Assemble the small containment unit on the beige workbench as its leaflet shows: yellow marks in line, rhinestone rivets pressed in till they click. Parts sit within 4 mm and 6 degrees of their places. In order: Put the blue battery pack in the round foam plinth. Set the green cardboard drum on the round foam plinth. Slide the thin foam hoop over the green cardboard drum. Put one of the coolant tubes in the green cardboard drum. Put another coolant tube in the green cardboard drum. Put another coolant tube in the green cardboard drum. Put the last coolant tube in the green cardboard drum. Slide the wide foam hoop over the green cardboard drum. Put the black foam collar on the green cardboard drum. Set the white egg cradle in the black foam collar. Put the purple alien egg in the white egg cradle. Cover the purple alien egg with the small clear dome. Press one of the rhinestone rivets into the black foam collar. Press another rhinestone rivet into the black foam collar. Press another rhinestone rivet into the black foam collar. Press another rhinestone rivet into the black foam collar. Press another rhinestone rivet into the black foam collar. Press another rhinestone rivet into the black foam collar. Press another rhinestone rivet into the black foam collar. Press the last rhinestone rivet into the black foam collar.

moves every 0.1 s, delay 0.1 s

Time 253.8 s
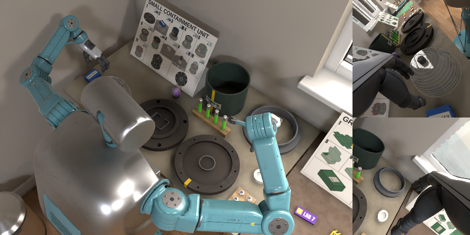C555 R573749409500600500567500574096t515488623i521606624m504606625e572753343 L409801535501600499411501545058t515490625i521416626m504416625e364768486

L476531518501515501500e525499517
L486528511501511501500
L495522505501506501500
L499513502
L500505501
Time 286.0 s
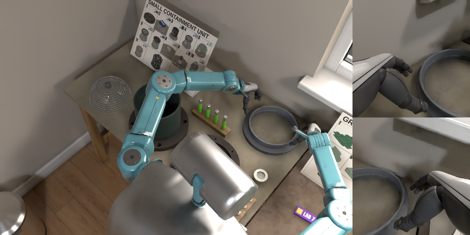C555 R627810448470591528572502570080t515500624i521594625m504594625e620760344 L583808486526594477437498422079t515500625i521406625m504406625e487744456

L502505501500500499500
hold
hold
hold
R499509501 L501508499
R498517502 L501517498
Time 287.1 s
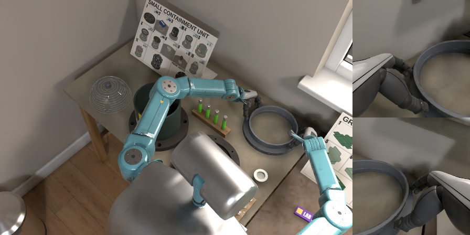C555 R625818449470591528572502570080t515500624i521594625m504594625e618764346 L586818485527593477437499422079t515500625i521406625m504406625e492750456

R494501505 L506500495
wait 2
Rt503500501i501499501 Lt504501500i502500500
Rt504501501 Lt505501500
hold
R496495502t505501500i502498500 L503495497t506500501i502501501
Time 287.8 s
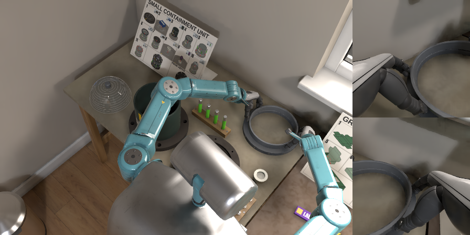C555 R624819451471591528572502569082t512498624i520595625m504594625e617765347 L587818484527593477438499422080t512501624i520405625m504406625e493750455

R496486502t503503501i501498501m500499500 L502486497i503501501
R491475502t503507501i501495501m500497500 L497474498t506499501
R483466502t503511501i501492501m500496500e504480500 L489466498t504499501i502502501
R475460503t503511501 L482461498t502494501i500504501m500502500
R469459503 L477460498t501488501i500508501m500504500e470476503
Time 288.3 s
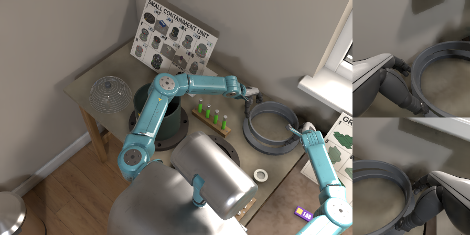C555 R621808451471592528572501569076t512502625i520594626m504591625e619757347 L583808485527594477438499422082t514503625i521404626m504406625e485743457

R467460502500500500500t504504501i501496501m500501500 L474460498t502481501i500512501m500506500e468478502
R466460502t504500500i501498500 L473460498499502500500t504479501i501514501m500506500e466481500
R464460503t504498500i501499500m500502500 L472461498t505485500i501512500m500503499e468484499
R463460503t504497500i501500500m500502500 L472461498t505495500i501505500m500499500e468485497
R464461503t505497500i502501500 L472462498t505503500i501501500m500497500
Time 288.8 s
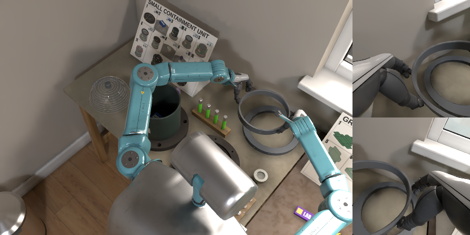C555 R606788451472592528573501569075t510503624i519593625m504592625e618747349 L568787486527594477437499422059t510487625i520412626m504412625e468733457

R464462502501500501500 L472463498t505506500i501498500m500496500
R468467502t506499500i502500500m500501500 L475468498499502500500t505507500i501497500
R473474502500500500500 L481473498t506507500i501497500m500497500
R482483502t506499501 L488482498t506506500i501497500
R490491502
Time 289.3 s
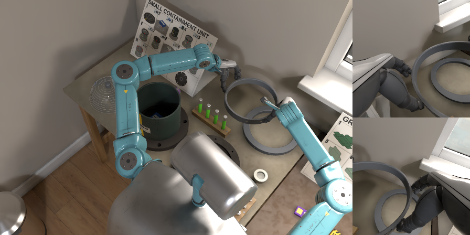C555 R592772452472592529573501568080t509499624i520595625m504593625e614740353 L556772486527593476436499423070t509494624i520410626m504408625e458730456

L500498497t507503500
Rt507502501i500499500 Lt507497500i501505499m500506500
Rt507507501i500496501m500498500
Rt507511502i500494501m500497500 Lt507497501i501504500 B499501501
Rt507511502i500493501 Lt507504501i501497500m500495500 B494507511
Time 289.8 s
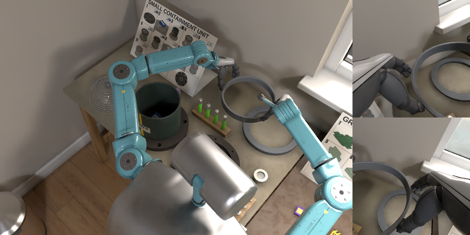C555 R590770452472592528573501569079t508500624i521594626m504593625e613739354 L554770486526593476436499424070t509496624i520410625m504412625e456730455

Rt507509501m500498500 B485516528
Rt507505501i501496500 L499500498500500499500 B475524545
Rt506502500i501497500 B469529555
R495499500t506500500i501498500m500501500 B469529555
Rt506499500i501499500 B474525546
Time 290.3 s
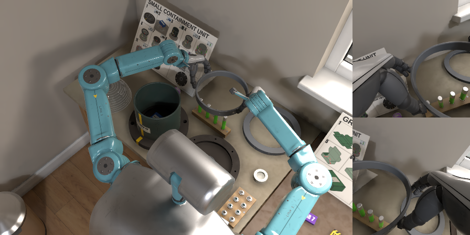C555 R555770463468592524562501578073t509504625i520593625m504590625e588739371 L514770492530593481448499415080t510501624i520405625m504406625e417730446

Rt506498500m500502500 B484516529
Rt506498500i501500500
hold
Rt505498501i501501500 L506500498
Rm500501500
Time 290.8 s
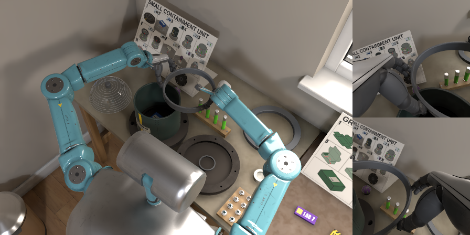C555 R537770466467592522557501582077t510501624i520593625m504592625e580739375 L494770492531593483453499411080t510501624i520406625m504406625e405730441

hold
hold
Rt506503501i501498501m500499500
Rt506506501i501496501m500498500
Rt506507501i501495501
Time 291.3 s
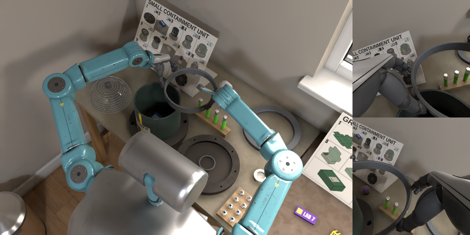C555 R537770466467592522557501582079t509500624i520594625m504593625e580739375 L494770492531593483453499412080t510501624i521406625m504406625e405730441

Rt506508501m500498500
Rt506505501m500499500
R491499499t506503501i501496500 L496500497
R482498498t506501500i501497500m500501500 L488499495
R471497496t506500500i501498500 L476498494
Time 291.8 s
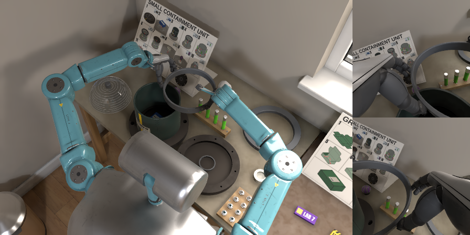C555 R536770466467592522557501582076t509501625i520594625m504591625e580739375 L493770492531594483453499412080t510501624i520406625m504406625e404730441

R462497494i501499500 L468497492
R456498492500501501500t506500501m500501500 L462498491
R454499492m500501500 L460499491499501500500
R454502492t506500501e474493511 L460502491
R455505492i501500500m500501500e474488509 L462506491
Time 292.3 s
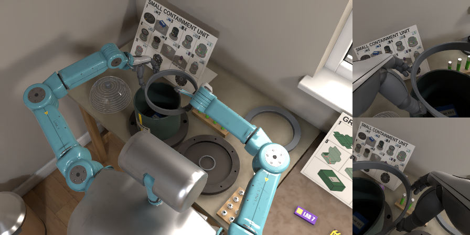C555 R514770463466592522558502582078t509500624i521594625m504592625e569736381 L472770489531593482453499412080t510501624i521406625m504406625e388736432

R464509493500500500500t506500500e478490507 L470510492500501500500
R475513496e485498505 L480513494
R486510498 L491510497
L498505498
R496501500
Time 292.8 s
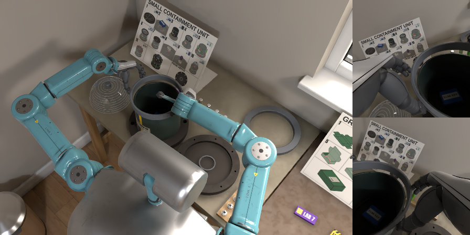C555 R504774461467592522558501582079t510500624i521594625m504593625e563735383 L461774487531594482452499412080t510501624i521406625m504406625e381740427

hold
hold
R498504502500500501500 L503504500499500500500
R499508503 L504508501
R499512503 L503512500
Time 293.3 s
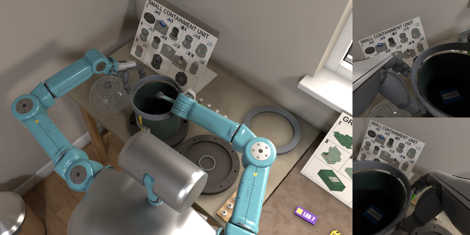C555 R504776461466592522558502582079t510500624i521594625m504593625e563735383 L461775487530594482452498412080t510501624i521406625m504406625e381740427

R498514501 L502515499
R497521500 L502522498
R497529500 L502530498
R497535500 L502535499
R497536500e498528502 L502537499
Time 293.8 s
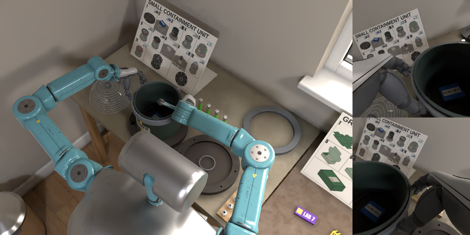C555 R504788461466592522558502582079t510499624i521594625m504593625e563743384 L462788488530594482452498412080t510501624i521406625m504406625e381743427

R498537500 L502538498
R498538500e497532500 L503537498
R497538500e496533499 L502538498
R497536501e495530498 L502537499e505503505
R497532501500500501500e495527497 L502533498
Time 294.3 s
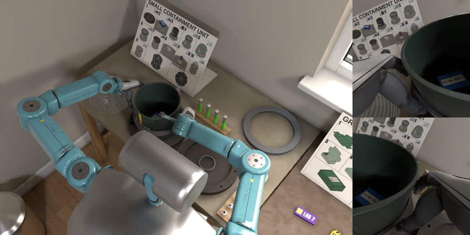C555 R504806461466592522558502582079t510499624i521595625m504593625e563756384 L462806488530594481452498412080t510501624i521406625m504406625e382746428

R497527500e495526497 L502527498
R497520500e495519497 L502521498
R497513500e496511499 L502514499
R497506500
hold
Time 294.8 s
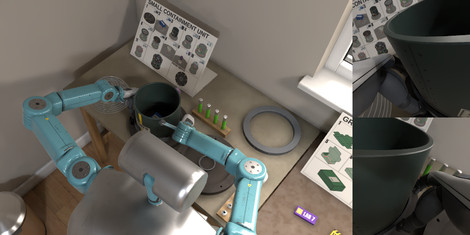C555 R504817461466592522558502582079t510499624i521595625m504593625e561767382 L462817488530593481452498412080t510501624i521406625m504406625e384748430

hold
R500500499t505500501i500500501m500501500 L499501501i501500500m500499500
R503500497t505498501i500502501m500503500 L497501503t505502501i501498501m500497500
R506500496t505496500i500504500m500506500 L494501504t504504500i500496500m500495500
R508500496t503496500m500506500 L493500505i500496500
R507500496t501497500 L493500504t501503500
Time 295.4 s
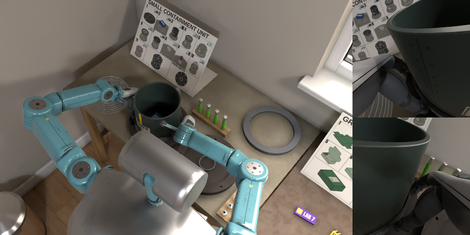C555 R505817460466591522558502582084t514497625i521597626m504595625e563767382 L460817489530593481452498412084t514503625i521403625m504404625e384748430

R506499497 L494498504
R507492497 L493491504
R508484495 L492481505t500497500i500504500m500503500
R514478490499500498500 L490469506500500501500t500491500i500510500m500509500
R522476484498500496500e521482494 L489459508t500489500i500513500m500512500
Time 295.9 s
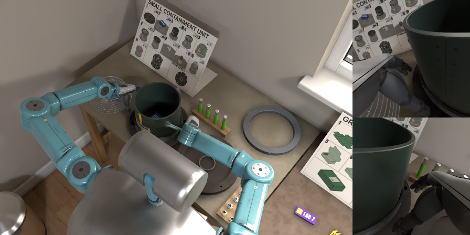C555 R510813458466591522558502582090t515494624i521599625m504599625e570765380 L456812491530593481452498412086t515504625i521403625m504403625e381747428

R529476477496500495500e527479490 L489451509501500502500t500489500i500513500m500512500
R534478472495500494500e530479487 L492447509502500504500t500490500i500513500m500512500
R537480469495500493500e531481484 L500447507502500504500t500490500i500513500m500512500
R537482468495500492500e530482482 L511449503502500504500t500490500i500512500m500512500
R537483468495500492500e529483479 L526456498502500504500t500490500i500510500m500512500
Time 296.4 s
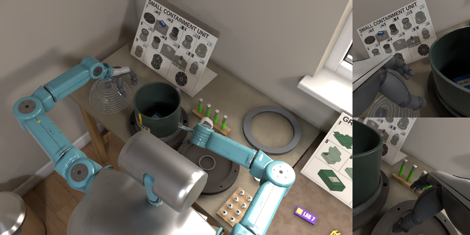C555 R524802445474595516558502581090t515494624i521599625m504599625e582756374 L453788495526595484452498412054t515490625i521422625m504420625e381743427

R538484467495500492500e528483477 L537464493502500504500t500490500i500505500m500505500
R539485467495500492500e527484475 L547474490502500504500t500491500i500503500m500505500
R538487466494500492500e526485473 L552482488502500504500t501494499i500505499m500503499e528479517
R538488466494499493500e524486471 L555490486502500504500t500499500i500501500m500502500e532479517
R538489466495499493500e523487469 L555494484503500503500t500496499i500502500m500501500e535481518
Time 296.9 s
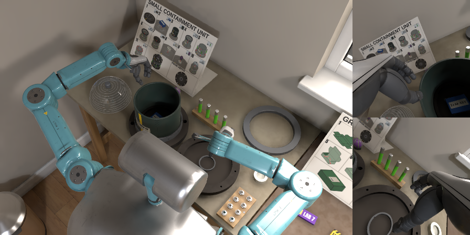C555 R546793426489599508558500581090t515494624i521599625m504599625e599747358 L475771491519597488453498412028t515476624i521433625m504432625e395731436

R537491468495500493500 L556499484503500503500t501488497i500505499m500503499e538484516
R534493470495500493500 L555501484502500504500t500499500i500499500m501500500e542485515
R527496476496500495500 L555504483502501504500e546485513
R520498483 L555505483502500503500m500498501e548486510
R511499491 L555508484502500503500
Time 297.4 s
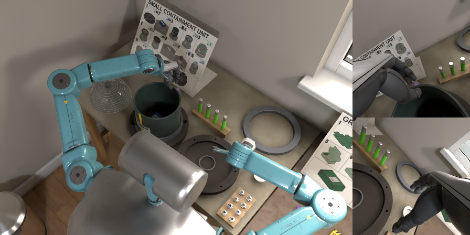C555 R562790411499600501558500582090t515494624i521599625m504599625e606743345 L501770483512599492452498412023t515472624i521434625m504433625e413724442

L554510484502500504500
L554511484503500504500
L553513483503500503500e555498499
L553515483503500503500e555501494
L552517484502500503500e557505491
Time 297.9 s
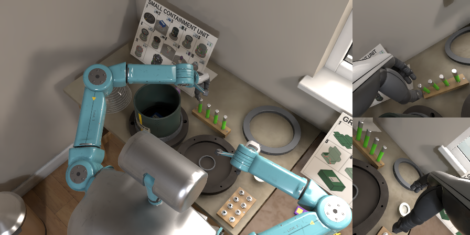C555 R565789409499600500558500582090t515494624i521599625m504599625e608743341 L529776474506600496453499412027t515475624i521432625m504432625e441722444

L547521485502500503500
L540525487502500503500
L527524492
L514522496
L505514499
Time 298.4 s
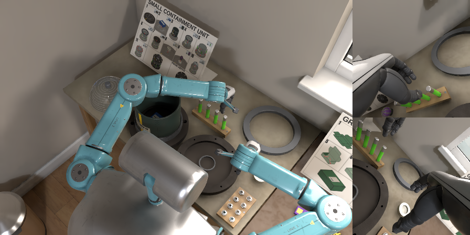C555 R565789409499600500558500582090t515494624i521599625m504599625e608743342 L551787466500600499453499412027t515475624i521432625m504432625e466727439

hold
hold
hold
hold
L501508499
L501517498501501500500
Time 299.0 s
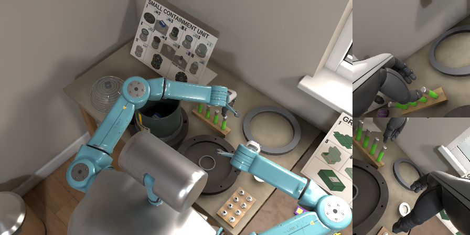C555 R565789409499600500558500582090t515494624i521599625m504599625e608743341 L552791466501600499453499412027t515475624i521432625m504432625e468730439

L501522498
L500522499e504508500
L500520500
L500515500
L500510500
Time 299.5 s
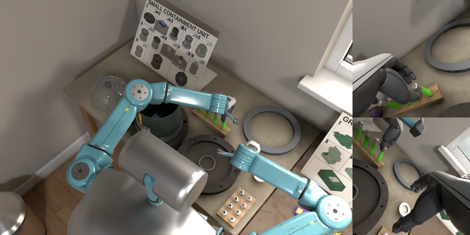C555 R565789409499600500558500582090t515494624i521599625m504599625e608743341 L552801465500600500452500412027t515475624i521432625m504432625e469735439

hold
hold
Lt500497500i500501500m500503500
Lt500495500i500504500m500505500
Lt500495500m500505500
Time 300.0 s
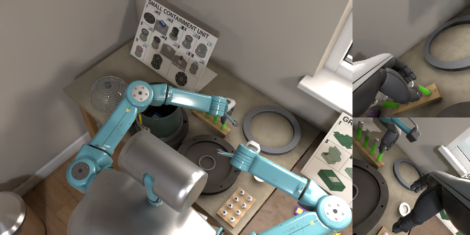C555 R565789409499600500558500582090t515494624i521599625m504599625e608743341 L553803465500600500452500412024t515472624i521433625m504434625e469735439

Lt500495500i500504500m500505500
Lt500496500i500504500m500505500
Lt500496500i500504500m500505500
Lt500496500i500504500m500505500
Lt500496500i500504500m500506500
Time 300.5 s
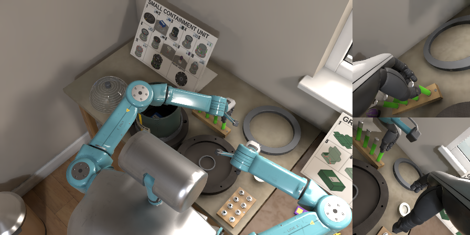C555 R565789409499600500558500582090t515494624i521599625m504599625e608743341 L552803465500600500452500412011t515467625i521440625m504441626e469735439

Lt500501500i500504501m500501500
Li500504500m500500499
Li500505500
Lt500497499i500502499m500502499
Lt500491498i500504499m500504499
